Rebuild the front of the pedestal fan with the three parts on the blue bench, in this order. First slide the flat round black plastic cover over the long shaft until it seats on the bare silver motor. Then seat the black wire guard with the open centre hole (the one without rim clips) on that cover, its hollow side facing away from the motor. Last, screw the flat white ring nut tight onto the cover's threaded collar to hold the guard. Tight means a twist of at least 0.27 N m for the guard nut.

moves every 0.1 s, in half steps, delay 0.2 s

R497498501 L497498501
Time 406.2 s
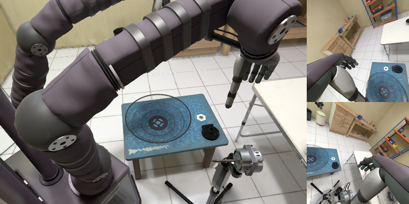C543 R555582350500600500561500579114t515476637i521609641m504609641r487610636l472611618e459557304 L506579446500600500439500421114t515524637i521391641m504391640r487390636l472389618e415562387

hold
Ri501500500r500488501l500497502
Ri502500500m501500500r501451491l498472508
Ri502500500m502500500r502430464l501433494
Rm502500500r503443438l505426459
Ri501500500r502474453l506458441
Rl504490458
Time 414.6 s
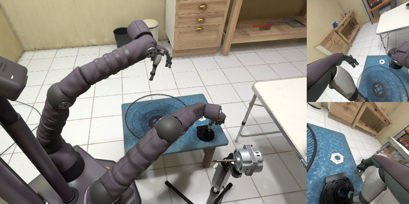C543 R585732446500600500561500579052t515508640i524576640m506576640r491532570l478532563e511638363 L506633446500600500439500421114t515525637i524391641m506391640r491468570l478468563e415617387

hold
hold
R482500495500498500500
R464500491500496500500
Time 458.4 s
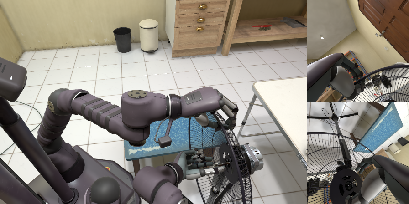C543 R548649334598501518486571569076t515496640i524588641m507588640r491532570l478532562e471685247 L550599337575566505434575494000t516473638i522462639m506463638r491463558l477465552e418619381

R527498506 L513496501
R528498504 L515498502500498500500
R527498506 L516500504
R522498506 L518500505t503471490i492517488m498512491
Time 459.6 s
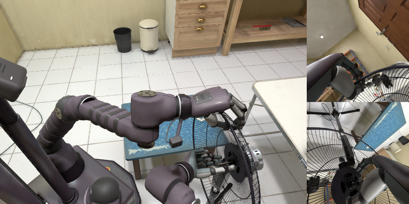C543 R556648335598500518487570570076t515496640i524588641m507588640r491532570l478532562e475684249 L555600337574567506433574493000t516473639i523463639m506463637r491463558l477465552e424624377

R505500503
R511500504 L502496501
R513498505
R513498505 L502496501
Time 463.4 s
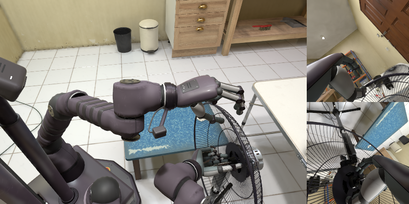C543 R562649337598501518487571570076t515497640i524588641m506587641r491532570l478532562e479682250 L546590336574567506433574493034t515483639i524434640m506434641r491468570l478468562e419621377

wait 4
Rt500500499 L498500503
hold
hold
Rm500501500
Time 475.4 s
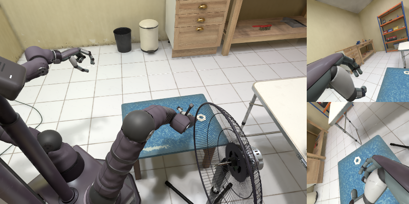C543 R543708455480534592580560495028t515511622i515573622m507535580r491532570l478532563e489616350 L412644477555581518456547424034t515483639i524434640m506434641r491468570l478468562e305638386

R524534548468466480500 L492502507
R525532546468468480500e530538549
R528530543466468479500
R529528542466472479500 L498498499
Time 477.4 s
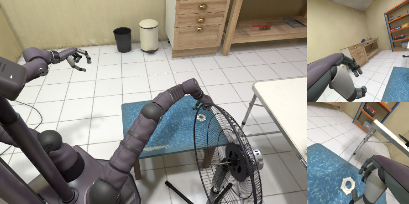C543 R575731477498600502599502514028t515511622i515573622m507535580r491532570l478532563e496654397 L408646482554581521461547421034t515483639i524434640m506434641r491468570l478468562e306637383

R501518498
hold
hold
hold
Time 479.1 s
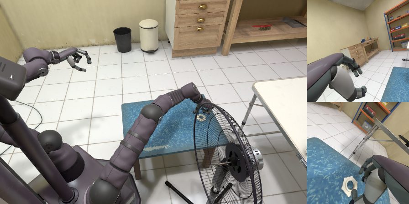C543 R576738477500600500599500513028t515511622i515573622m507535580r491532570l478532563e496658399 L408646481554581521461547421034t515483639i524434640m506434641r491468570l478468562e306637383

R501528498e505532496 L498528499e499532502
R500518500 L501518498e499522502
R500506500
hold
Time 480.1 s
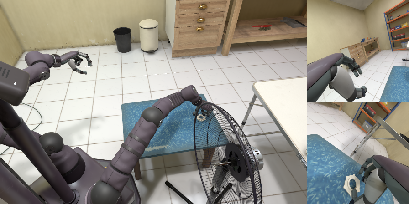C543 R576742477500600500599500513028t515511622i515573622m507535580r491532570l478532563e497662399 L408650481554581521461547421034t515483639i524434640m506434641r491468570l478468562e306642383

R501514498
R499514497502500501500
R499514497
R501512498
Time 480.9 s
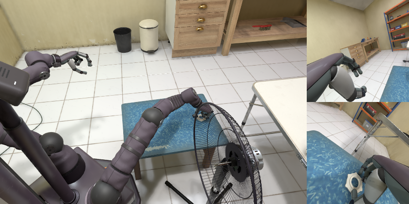C543 R576747476500600500599500513028t515511622i515573622m507535580r491532570l478532563e497663399 L408650481554581521461547421034t515483639i524434640m506434641r491468570l478468562e306642383

R498510499
R498498499
hold
R501498498
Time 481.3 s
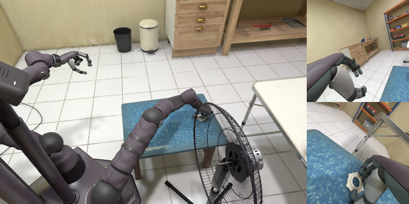C543 R576748476500600500599500513028t515511622i515573622m507535580r491532570l478532563e497664400 L408650481554581521461547421034t515483639i524434640m506434641r491468570l478468562e306642383

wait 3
Rt500505500i501495501
hold
Rt500505500i500495500
Rt500504500i500495500
Ri500495500
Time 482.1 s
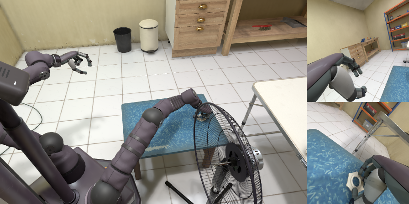C543 R576748476500600500599500513022t515515622i516569623m507535580r491532570l478532563e497664399 L408650481554581521461547421034t515483639i524434640m506434641r491468570l478468562e306642383

Rt500499500i500499500
R498500499t500500499i500498498m500500498r500500499l500500499
Rt500502499i500497498m500500496r500500496l500500497
Rm500500496
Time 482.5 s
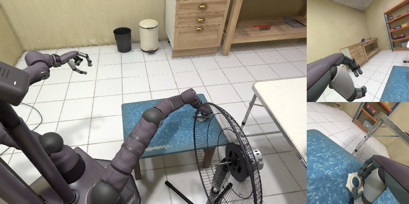C543 R576748476500600500599500513019t515516622i515566623m507535580r491532570l478532563e497664399 L408650481554581521461547421034t515483639i524434640m506434641r491468570l478468562e306642383

Rt500503500i500496499m500500496r500500496l500500497
R501500498i501495499m500500496r500501496l500501497
Rt500504499m500500496l500501497
Rm500500496r500501497l500501497
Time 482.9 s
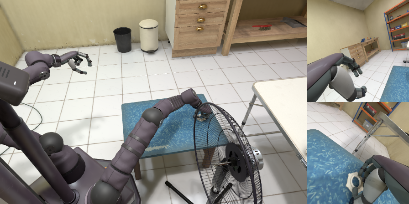C543 R576748476500600500599500513019t515517622i515566622m507535575r491532565l478532559e497664400 L408650481554581521461547421034t515483639i524434640m506434641r491468570l478468562e306642383

Rm500500496r500501497l500501497
hold
Rm500501497r500501497l500501497
R500498500
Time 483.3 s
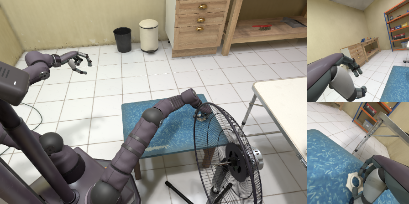C543 R576748476500600500599500513019t515517622i516566623m507535569r491534561l478534555e497664400 L408650481554581521461547421034t515483639i524434640m506434641r491468570l478468562e306642383

R498486499
R498468499m500501498r500502499l499501499
R491454495503498506500
R482448492507494513500
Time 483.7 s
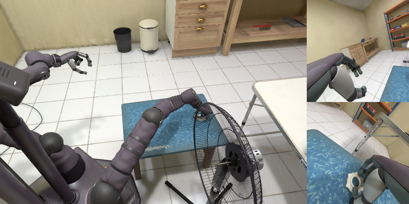C543 R576748476500600500599500513019t515517622i515566623m507536567r491535558l478534553e497664400 L408650481554581521461547421034t515483639i524434640m506434641r491468570l478468562e306642383

R469454485514490524500
R456456480520486530500
R446458479527484534500
R439454477531482534500
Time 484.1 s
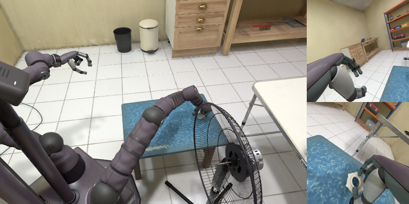C543 R573740475492600505598507517019t515517622i515566623m507537565r491537558l477535552e498658395 L408650481554581521461547421034t515483639i524434640m506434641r491468570l478468562e306642383

R434448479538482531500
R433440476540484527500
R430434474544486525500t501504500i501495499
R429428471545490523500
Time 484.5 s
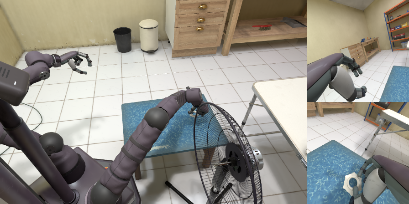C543 R562733473473594520594520529015t515520621i516562622m507537565r491537558l477535552e501646382 L408650481554581521461547421034t515483639i524434640m506434641r491468570l478468562e306642383

R435426473543492517500t501503501i500497502m500498514r500496512l501496511
R456446480531496510500i500497502
R476470489t500503500i500496501m500499511
Rt500504500i500495500
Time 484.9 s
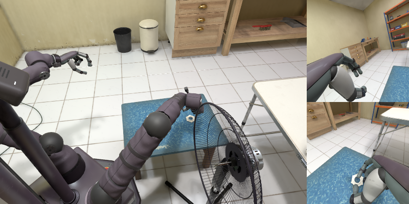C543 R550721470461583540589522540008t516523622i517558623m507535574r491533565l478532558e502635366 L408650481554581521461547421034t515483639i524434640m506434641r491468570l478468562e306642383

Rt500504500i500495500
Rt501504500i501495500
Rt501503500i501494500
Rt501503500i501494500
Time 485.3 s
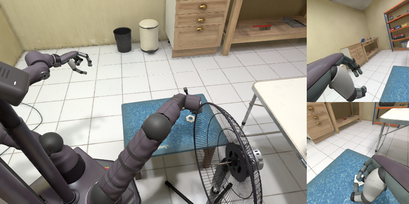C543 R548719469460581544589522541001t516528622i517552623m507535580r491533570l478531563e501633361 L408650481554581521461547421034t515483639i524434640m506434641r491468570l478468562e306642383

Rt500503500
Rt500503500
Rt500498503i499507505m499500505
Rt500482515i498525514m498506525
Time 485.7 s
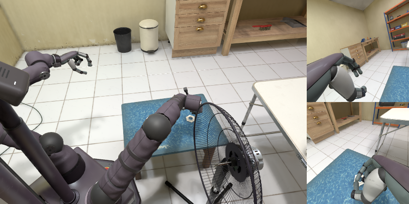C543 R548719469460581544589522541000t517532622i518546624m507535580r491533570l478531563e501633361 L408650481554581521461547421034t515483639i524434640m506434641r491468570l478468562e306642383

Rt501465519i499544517m497530549
Rt499456512i504544511m499565551
Rt500465501i503531502m501564531
Rt498480496i506519498
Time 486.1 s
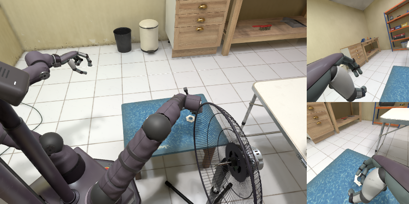C543 R548719469460581544589522541047t518505640i516583641m505552622r491533570l478531563e502633361 L408650481554581521461547421034t515483639i524434640m506434641r491468570l478468562e306642383

Rt498490497m502516500
hold
hold
R502502501496502495500t500506502i501493500m500494500
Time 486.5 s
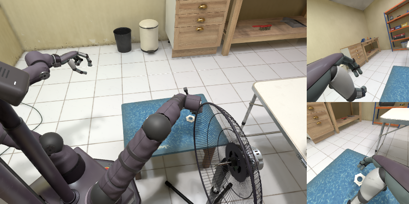C543 R548719469460581544589522541114t515476638i523609640m506608641r491533570l478531563e502633361 L408650481554581521461547421034t515483639i524434640m506434641r491468570l478468562e306642383

R504508505491506492500t500515502i500487500m500488500
R507516508482510487500t500516502i500487500m500488500
R512522511475514484500i500487500m500488500
R515526513471516479500i500489500m500488500
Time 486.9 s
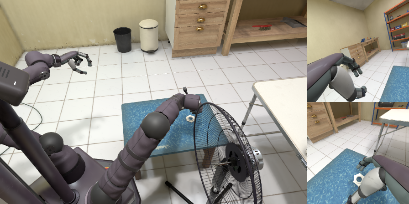C543 R549720469463583542590521539100t515484639i524599640m507600640r491533570l478531563e500632363 L408650481554581521461547421034t515483639i524434640m506434641r491468570l478468562e306642383

R518530517467520477500i500494500m500495500
R520532518464520475500t500504498i500497500m500495500
R519534520463520472500t500501500i500497500l500501499
R520534518463520472500t500503500i500499500l500501500
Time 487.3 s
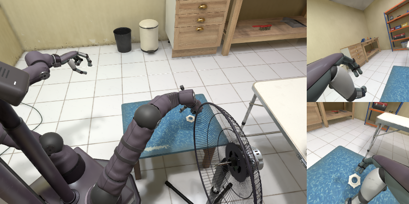C543 R552725471475592530595517527079t515493640i524587640m506589640r491533570l478531563e493633374 L408650481554581521461547421034t515483639i524434640m506434641r491468570l478468562e306642383

R519536520465520473500t500502500i500498500
R518532517467518477500t500506500i500497500m500497499r500500498l500500498
R514532515472516480500t500500499i500499500m500499500r500499500l500499500
R510534510480512486500t500500499i500502500m500501500
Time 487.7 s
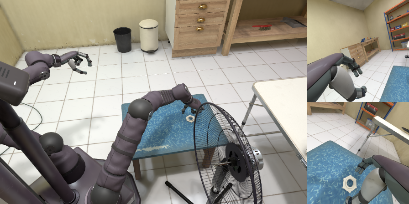C543 R556731473492599512599507514072t515497640i524585640m506586640r491533570l478532563e486640388 L408650481554581521461547421034t515483639i524434640m506434641r491468570l478468562e306642383

R506540506487508490500t500499500l500500501
R503540502m500501500
R500534500
R501520498
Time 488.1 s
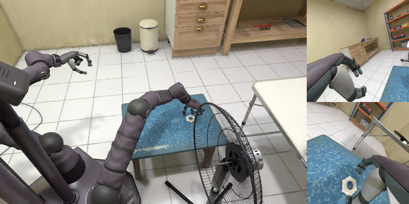C543 R558737475500600501600500506072t515498640i524585640m506586640r491532570l478532562e483648398 L408650481554581521461547421034t515483639i524434640m506434641r491468570l478468562e306642383

hold
R501502498
hold
hold
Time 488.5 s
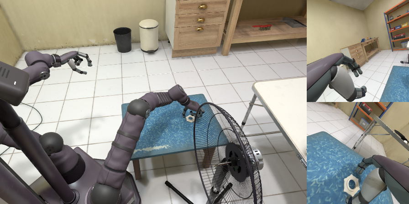C543 R558741475500600500600500506072t515498640i524586640m506586640r491532570l478532562e482651400 L408650481554581521461547421034t515483639i524434640m506434641r491468570l478468562e306642383

R500502500
R499506497
R499510497
R500512496
R499514497501500498500
R499514497
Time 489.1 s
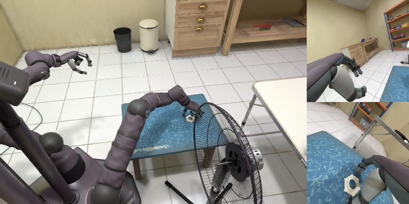C543 R558742474500600500600500506072t515498640i524586640m506586640r491532570l478532562e482651400 L408650481554581521461547421034t515483639i524434640m506434641r491468570l478468562e306642383

R498514499
R500514500
R500514500
R501498498
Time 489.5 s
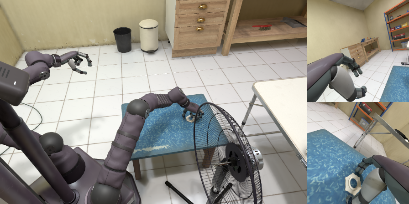C543 R558745474501600500600499506072t515498640i524586640m506586640r491532570l478532562e482652401 L408650481554581521461547421034t515483639i524434640m506434641r491468570l478468562e306642383

hold
hold
hold
hold
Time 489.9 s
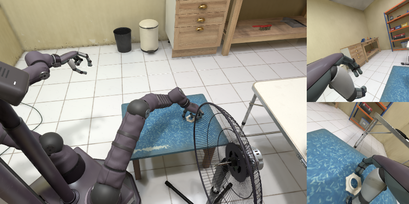C543 R558745474501600500600499506073t515498640i524586640m506586640r491532570l478532562e482652401 L408651481554581521461547421034t515483639i524434640m506434641r491468570l478468562e306642383

hold
Rt500503500i500497500m500498500
Rt500505500i500495500m500495500
Rt500505500i500495500
Rt500504500i500495500m500495500
Rt500503500i500495500m500495500
Rt500503500i500495500m500495500
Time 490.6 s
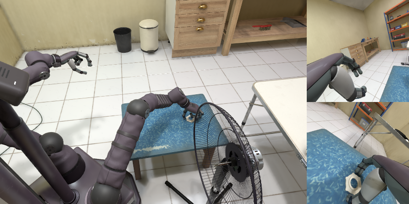C543 R558745474501600500600499506064t515502640i524581640m506582640r491532570l478532562e482652401 L408650481554581521461547421034t515483639i524434640m506434641r491468570l478468562e306642383

Rt500503500i500496500m500495500
Rt500499500i500496500m500495500
R500500500t500501500i500499500m500499500
Rt500508500i500498500m500499499r500501499l500500499
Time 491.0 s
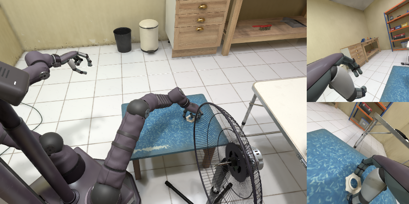C543 R558745474501600500600499506057t515504640i524576640m506576640r491532570l478532562e482652401 L408650481554581521461547421034t515483639i524434640m506434641r491468570l478468562e306642383

Ri500499500r500501497l500500497
R499502497t500508499i500497499m500496499r500500496
Ri500495499r500501496l500501497
Rt500506500l500501498
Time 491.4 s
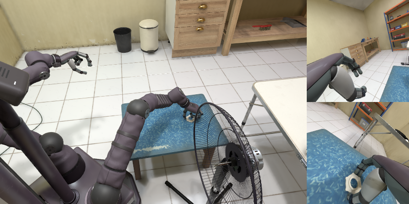C543 R558745474501600500600499506055t515506640i524575641m506576640r491532568l478532561e482652401 L408650481554581521461547421034t515483639i524434640m506434641r491468570l478468562e306642383

R501502498m500495500r500501498l500501498
hold
hold
hold
R501498498
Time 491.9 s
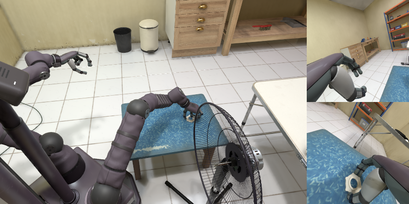C543 R558745474501600500600499506053t515506640i524574640m507575641r491533564l478533557e482652401 L408650481554581521461547421034t515483639i524434640m506434641r491468570l478468562e306642383

hold
hold
Rt500508499i499497500m500496499
hold
Ri500498500
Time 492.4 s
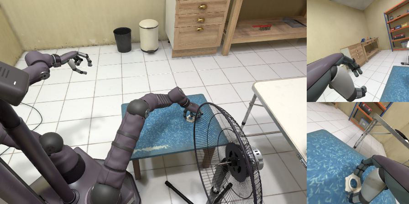C543 R559744474501600500600499506050t515507640i524571640m506574641r491533563l478533557e482652401 L408650481554581521461547421034t515483639i524434640m506434641r491468570l478468562e306642383

Rt500499500i500503500m500501499r500500502l500500501
Rt500494501i500509501m500506500r500499505l500499504
Rt500492501i500510501m500508501r500499506l500499505
R498502499t500491500i500507500l500499504
Rt500493500m500503500
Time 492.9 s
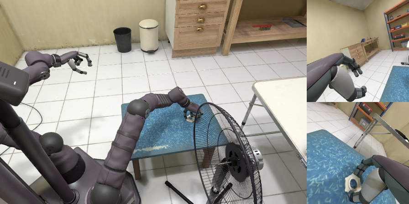C543 R559744474501600500600499506049t515510639i523574640m507575640r491533566l478533559e482652401 L408650481554581521461547421034t515483639i524434640m506434641r491468570l478468562e306642383

Rt500495500
hold
R498506499
R499510497
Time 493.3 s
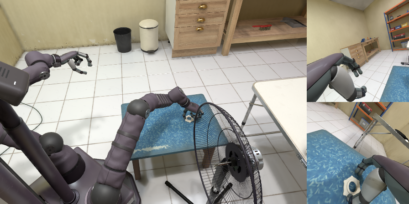C543 R559744474501600500600499506064t515502640i523581640m507581641r491532570l478532563e482652401 L408650481554581521461547421034t515483639i524434640m506434641r491468570l478468562e306642383

R499514497
R499516497t501500500
hold
R499516497
Rt501501500
hold
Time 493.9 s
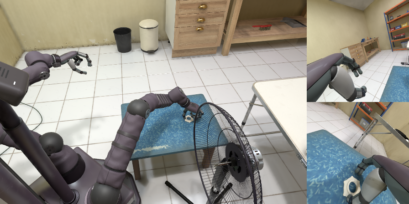C543 R558745475500600501600500506065t514501639i523581640m507581641r491532570l478532563e482652401 L408650481555581521461547421034t515483639i524434640m506434641r491468570l478468562e306642383

hold
Rt502501500
Rt501504500i500496500m500495500
R502514497i500495500
R502512497t501499500m500495500
R502510497i500495500m500495500
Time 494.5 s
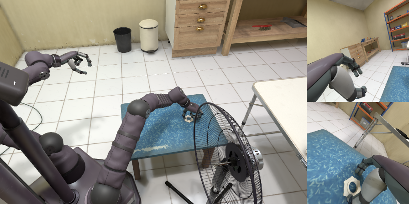C543 R558745475500600501600500507061t514503639i523579640m507578641r491532570l478532563e483652401 L408650481555581521461547421034t515483639i524434640m506434641r491468570l478468562e306642383

R499510497i500496500m500495500
Ri500496500m500495500
Ri500496500m500495500
Ri500496500m500495500
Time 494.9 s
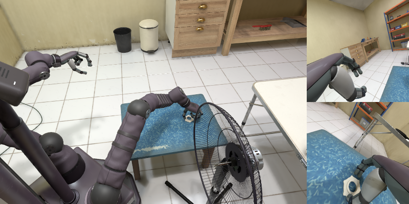C543 R559745474500600501600500506055t515502639i523573640m507572641r491532570l478532563e483652401 L408650481555581521461547421034t515483639i524434640m506434641r491468570l478468562e306642383

R499510497i500496500m500495500
Ri500496500m500495500
Ri500496500m500495500
Ri500496501m500495500
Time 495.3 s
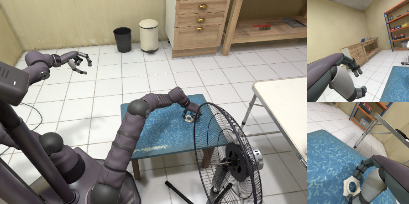C543 R558745474500600501600500506050t515501639i523568640m506565641r491532570l478532563e482652401 L408650481554581521461547421034t515483639i524434640m506434641r491468570l478468562e306642383

Rt500499500i500496500m500500499
Ri500495500
Rt500499501i500494500m500501500
Rt500501501i500499500m500499500
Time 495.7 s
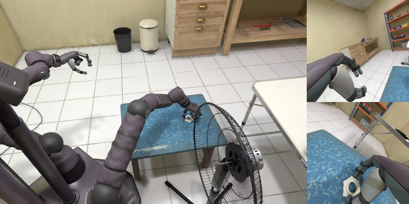C543 R559745474500600501600499506047t515500639i523563641m507563640r491532570l478532563e482652401 L408650481554581521461547421034t515483639i524434640m506434641r491468570l478468562e306642383

Rt501506501i500498498m500496499r500500498l500500498
Rr500500497l500500497
Rt501508500i499495499m500495499r500500496l500500497
Rt501508500m500494499r500501497l500501497
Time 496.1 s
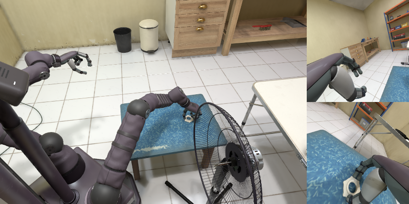C543 R558744474500600501600500506045t515502640i524560640m507563640r491532569l478532562e482652401 L408650481555581521461547421034t515483639i524434640m506434641r491468570l478468562e306642383

Rt501509499i499495499m499493498r500501497l500501497
Rt501511499r500501497
Rt501512499i499495499m500493498r500501497l500501498
R501500498500500500500t501510500i500496499m500494498
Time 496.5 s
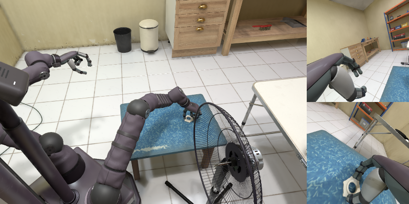C543 R558744475501600501600499507044t515502641i523559640m506562641r491533564l478533558e482652401 L408650481555581521461547421034t515483639i524434640m506434641r491468570l478468562e306642383

Rt501507499i500505500m500503499r500499502l500500501
R499496497t500504499i501515500m500513499r500498506l500498505
R499490497t500501499i501517500m500516499r500499507l500499506
R499484497i500515500m500513500r500499505l500499504
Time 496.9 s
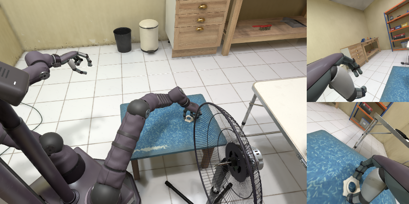C543 R558744474500600501600500507044t515505640i524563640m506566641r491533564l478533557e482652401 L408650481554581521461547421034t515483639i524434640m506434641r491468570l478468562e306642383

R501484498i499507500m500506500
R500486500i499502500m500501500
hold
R500496500
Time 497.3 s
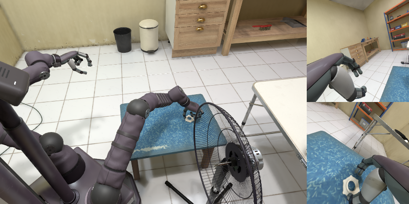C543 R558742474501600500600499506061t515504640i524580641m506580640r491532570l478532562e482651400 L408650481554581521461547421034t515483639i524434640m506434641r491468570l478468562e306642383

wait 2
Ri500501500m500499500
Rt500494501i499508501m499489496
Rt500484501i496518502m499468478
Rt500478499i494525500m500461457
